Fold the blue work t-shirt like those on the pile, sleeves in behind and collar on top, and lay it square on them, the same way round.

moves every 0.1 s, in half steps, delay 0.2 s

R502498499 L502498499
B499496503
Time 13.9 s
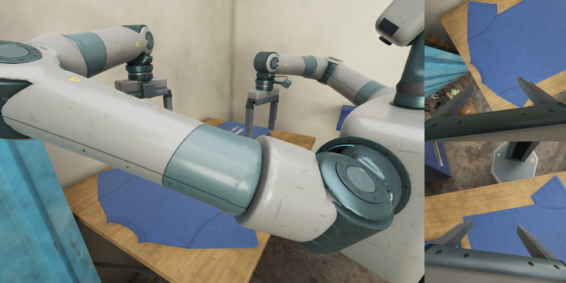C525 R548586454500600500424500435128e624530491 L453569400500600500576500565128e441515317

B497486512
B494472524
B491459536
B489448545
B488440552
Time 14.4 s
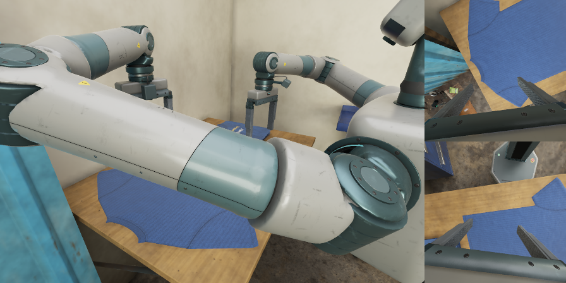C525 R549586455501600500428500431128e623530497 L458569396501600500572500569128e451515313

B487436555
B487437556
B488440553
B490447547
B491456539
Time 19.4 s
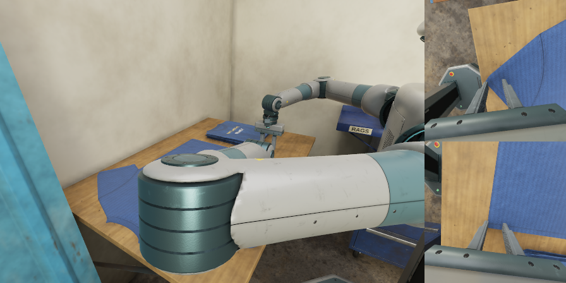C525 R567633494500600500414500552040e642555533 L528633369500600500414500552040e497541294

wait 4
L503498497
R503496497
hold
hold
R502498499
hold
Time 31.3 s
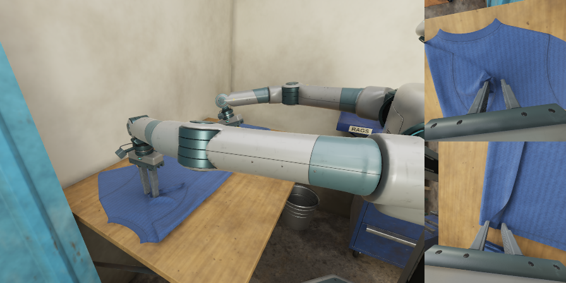C525 R536632513535591479422541547034e597558515 L443633419503600498414504551034e497552356

hold
L502498499
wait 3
R493498504503500503500 L494498502503500503500
R484498509504500507500 L485496510504500507500
R473498515506500510500 L476496515506500510500
R469498519508500512500 L472496519508500512500
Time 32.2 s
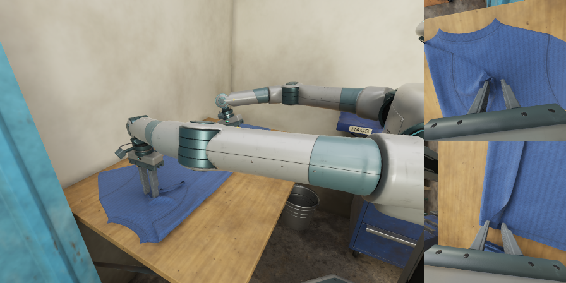C525 R536632513534592479421540547034e597558515 L442633419502600498414503551034e497552357

R466498522509500513500 L469496522508500512500
R463496522510500515506 L466494522509500513506
R462492523510500518500 L463492524509500516500
R462488523510500518500 L461488526509500516500
R462480523511500519500 L464482523510500518500
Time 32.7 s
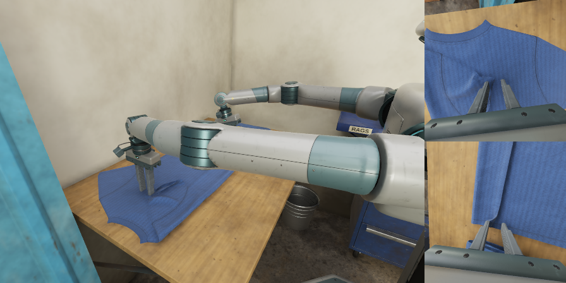C525 R529632517527595484419531549040e595557514 L436633424495600503414494551040e498553360

R463476522510500518500 L467476521512500516500
R465468520510500518500 L472468517512500516500
R468464518510500518500 L476458513510500515500
R471460515510500518500 L484452509509500516500e494470481
R475458514512500516500 L488450505509500516500e492466473
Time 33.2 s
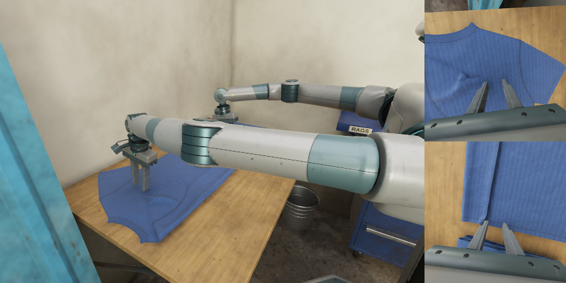C525 R522628522516598490416518551040e596554514 L429629428485598510416482551040e497551359

R479458513512500516500 L494452502509500516500
R484458509510500515500e511472506 L496454501509500513500
R485460508508500515500 L497458500508500512500
R490462506506500513500 L500462500506500510500
R493472504 L502472499507500508500
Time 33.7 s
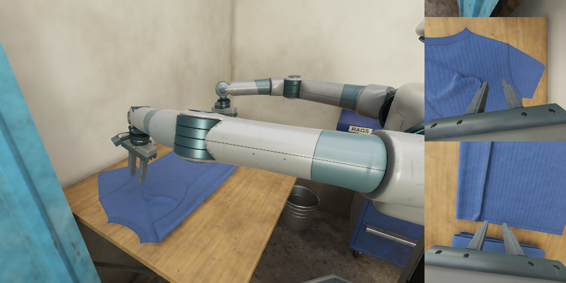C525 R517621524505600497414506551040e599549516 L426621430475596515418471549040e495544351

L503482500
hold
R502498499501500502500
R502498499
hold
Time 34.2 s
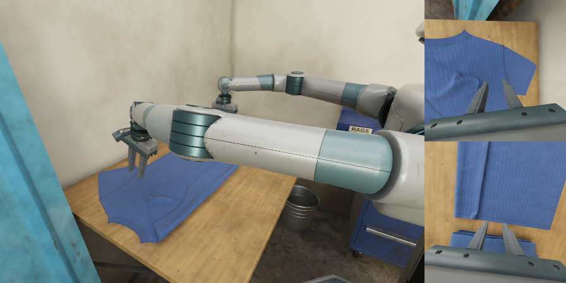C525 R516617525500600499414501551040e601547517 L426617430471594518419466548040e495542348

hold
hold
B506500500
B517500500
B529500500
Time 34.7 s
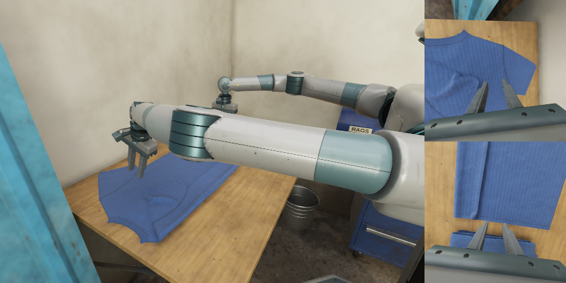C525 R515616525500600500414500551040e601547518 L426616430471594518419466548040e494542348

B537499500
R497504500 B542499500
B542499500
B538500500
B529500500
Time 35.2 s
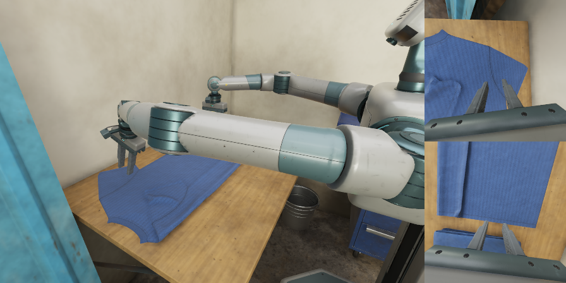C525 R499617535500600500414500551040e585547527 L410617440471594518419466548040e479542358

B519500500
hold
hold
hold
hold
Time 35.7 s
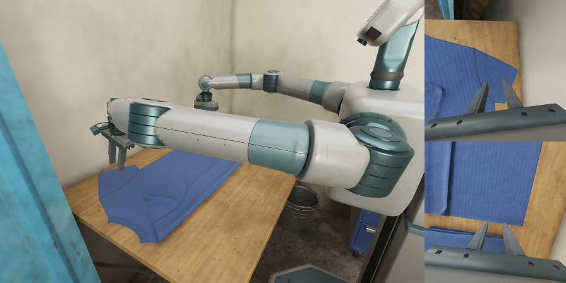C525 R492617539500600500414500551040e578546532 L402617444471594518419466548040e471541361

hold
hold
hold
hold
R503496497 L503496497
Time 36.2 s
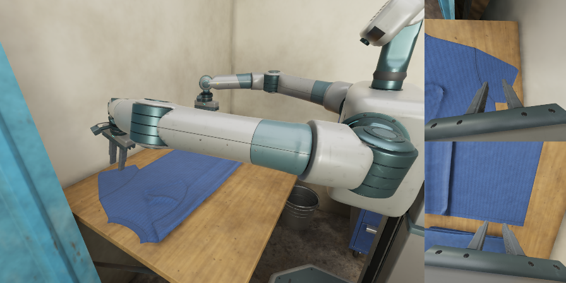C525 R492617539500600500414500551040e578547532 L403617444471594518419466548040e471542362

B504500500
B514500500
B526499500
B535499500
B537499500
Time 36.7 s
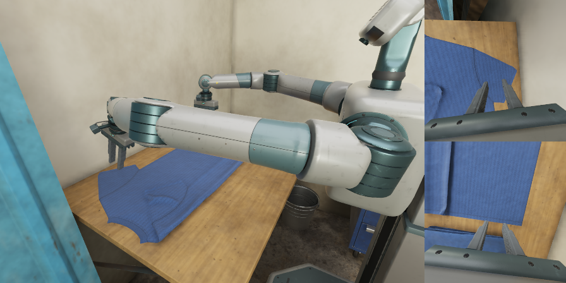C525 R488616541499600500414499551040e573547534 L399616446471594518420465548040e467542365

B532500500
B520500500
B508500500
hold
hold
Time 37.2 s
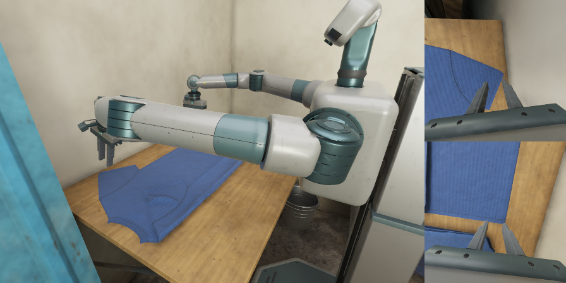C525 R476617549500600500414500551040e562546542 L386617454471594518419466548040e455541371

hold
hold
hold
hold
hold
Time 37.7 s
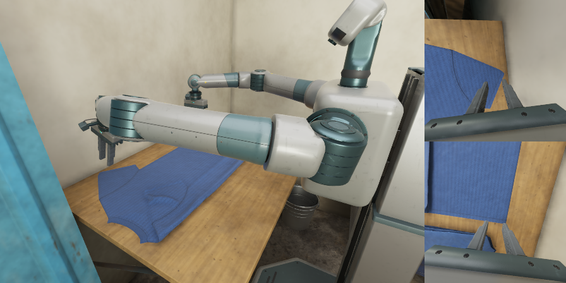C525 R476617549500600500414500551040e562547541 L387617454471594518419466548040e456542372

hold
L503498497
hold
hold
hold
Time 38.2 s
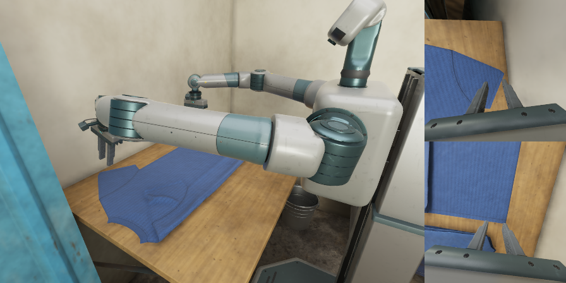C525 R477617549500600500414500551040e562547541 L387617453471594518419466548040e456542371

R502500499 L502498499498506501500
R500502500 L500500500495514504500
R500506500 L501504502492522507500
R497508500 L500506503491526508500
R497510500 L500506503491530508500
R497510500 L498506504489532509500
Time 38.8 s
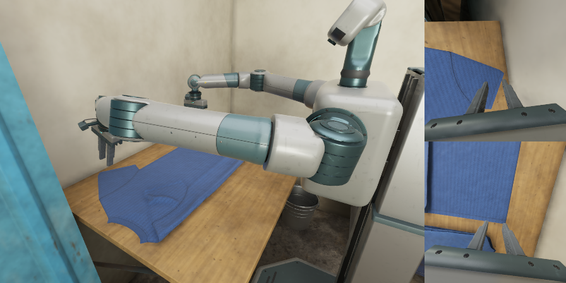C525 R476617549500600500414500551040e562547541 L387617454470594518424466555040e456542372

R497510500 L497506503489536509500
R497512500 L497508503488538511500
R497514500 L495510504485542510500
R497514500 L495512504485544510500
R498516501 L494512505484546512500
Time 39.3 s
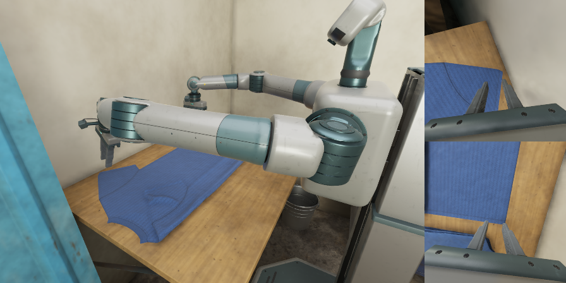C525 R475620549500600500414500551040e561549540 L386619455469593518440466573040e456544373

R498516501 L495514507485548513500
R498518501 L494514508485548513500
R497518500 L492516507485548513500
R499520498 L491516508485548513500
R499520498 L491518508483550514500
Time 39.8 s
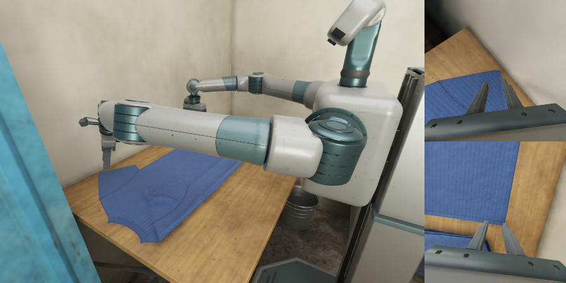C525 R475623550500600500414500551040e560551540 L385622456467593518468471590040e456546375

R500518500 L491518508483550514500
R500518500 L490518506483550514500
R500518500 L490520506484548512500
R500520500 L491520508484546512500
R500518500 L491518508486544512500
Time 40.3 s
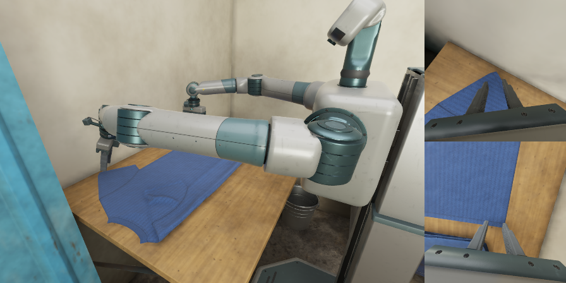C525 R474627550500600500414500551040e559553539 L382626458465592519501480598040e457550378

R502518499 L491518508486542512500
R502516499 L491518505488540511500
R500516497 L491516505488538511500
R500514497 L491514505489534509500
R500514497 L492514507489532509500
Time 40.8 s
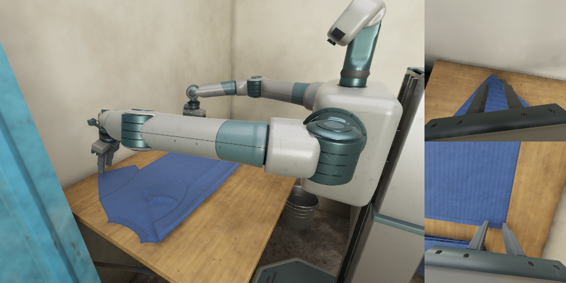C525 R474631550500600500414500551040e559555539 L380630460465591521530490595040e458553381

R502512499 L494514505491528508500
R502510499 L495512504491526508500
hold
L499502498
hold
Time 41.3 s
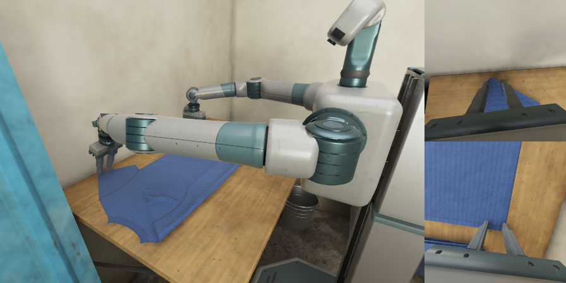C525 R474634550500600500414500551040e558556539 L378633461464591522549499587040e459556383

hold
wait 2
R503502497 L503500497
R503510497 L503508497
R502514499 L502512499
R502514499 L502512499
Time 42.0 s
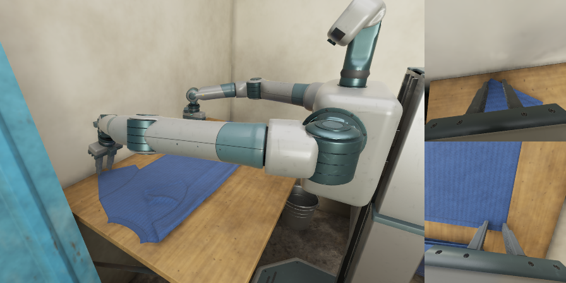C525 R474635550500600500414500551040e558557539 L378634461464591522551500586040e459557384

R502508499 L502508499
R502506499
R502504499
hold
hold
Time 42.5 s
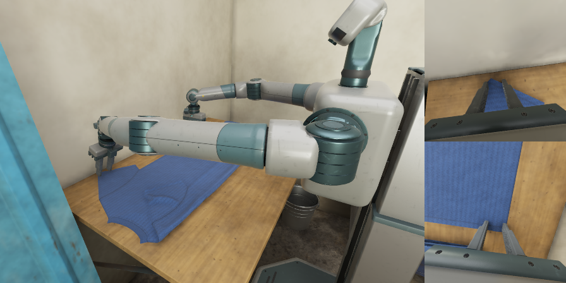C525 R474636550500600500414500551040e558557538 L378635461464591522551500586040e460558385

hold
R503504497500500500494 L502504499500500500495
R505504496
R507504496500500500495 L503502497500500500492
R509504495 L503502497
R509504495500500500495 L503504497500500500495
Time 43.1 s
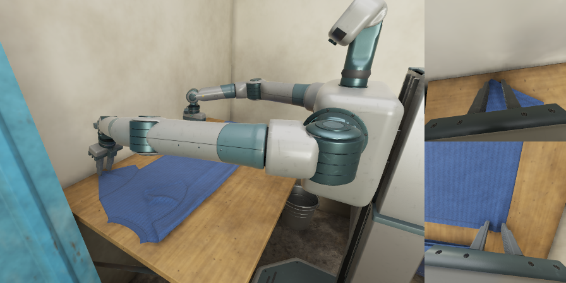C525 R474636550500600500414500551030e558557538 L378635462464591522551500586029e460558385

R510504494
R509502495500500500495 L503504497500500500495
R510504494
R509504495500500500495 L502504496500500500495
R510504494
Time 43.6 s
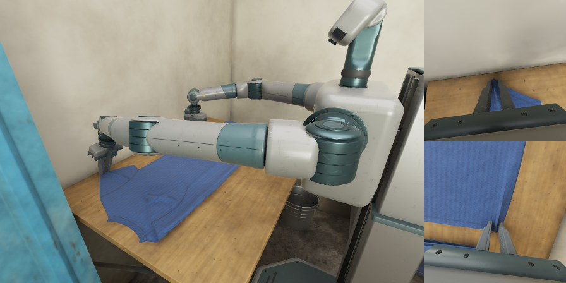C525 R475636549500600500414500551020e559557539 L378635462464590522551499586020e460558385

R509504495500500500495 L502504496500500500495
R510504494
R510504494500500500497 L502504496499500498497
R510504494
R510504494 L502504496498500501495
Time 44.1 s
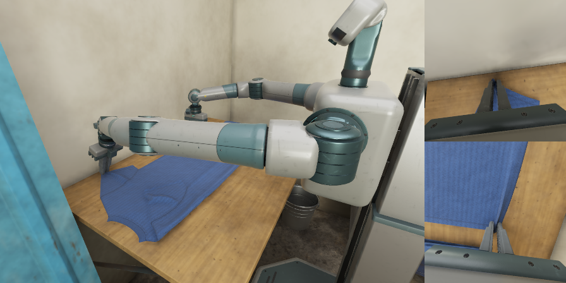C525 R476636548500600500414500551007e561557540 L378635462464590523552499586005e459558385

R510504494 L502504496498500501500
hold
hold
hold
hold
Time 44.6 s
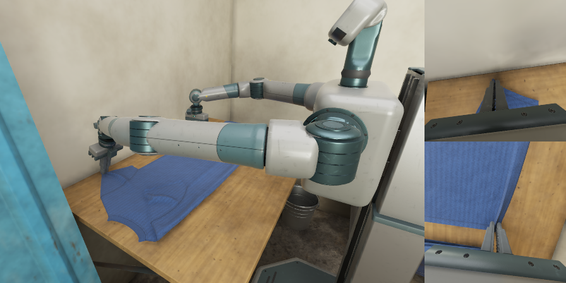C525 R477636548500600500414499551007e562557541 L378635462464591522552500586003e460558385

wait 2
R505500496500502500500 L505492493
R506494498 L508480493501500502500
R507488496501502502500 L511464491
R507482496501500504500 L515450490503500503500
R509476495504500507500 L521438487504500505500
R508472493504500507500 L525432483502500506500
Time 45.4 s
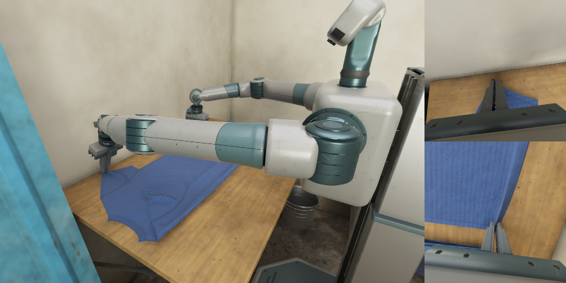C525 R478635548499600501415499552006e564556542 L378632461463590522552500586003e458555381

R509470492505500509500 L530428479504500507500
R510470494505500509500 L536424477
R513468491505500509500 L542422472505500506500
R516468491505500509500 L550420469505500506500
R518468490506500510500 L559420464505500506500
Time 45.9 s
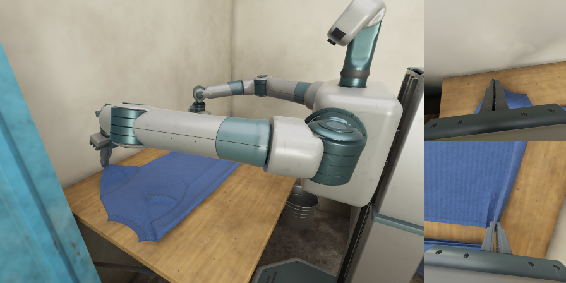C525 R479630547494600504415493552006e569553545 L384618458459588524552500586003e455544369

R519468489506500510500 L566420460504500507500
R522468486506500510500 L574424454504500507500
R524470485506500510500 L581428450505500509500
R527472485506500510500 L587438445507500508500
R528476483508500512500 L595446441507500508500e510456414
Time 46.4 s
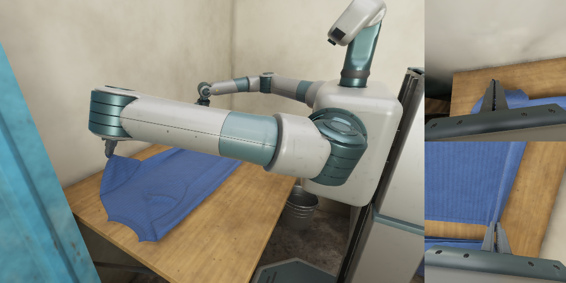C525 R483624545487599508415485551006e577550549 L396604451454585527551500586003e455532352

R530480482508500512500 L600456439504500507500
R531484481506500513500 L605466437504500507500
R531488481506500513500 L606480436505500509500
R531492481506500513500 L605494435505500509500
R531496481508500512500 L605508435505500509500
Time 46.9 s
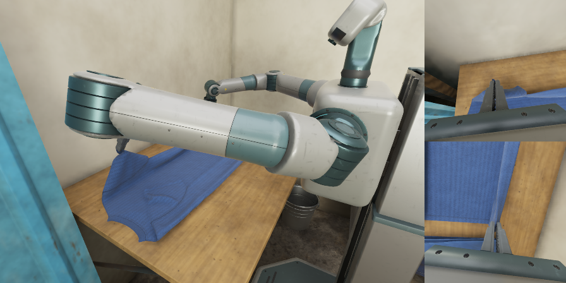C525 R488621542479597513417475550006e585549553 L414595440449580530551500586003e457525335

R530502482508500512500 L601518436505500509500e508510442
R530508482508500512500 L596530440505500509500
R528512483508500512500 L592540444507500508500
R527514485506500510500 L586550449505500506500
R522516486506500510500 L578558453505500506500
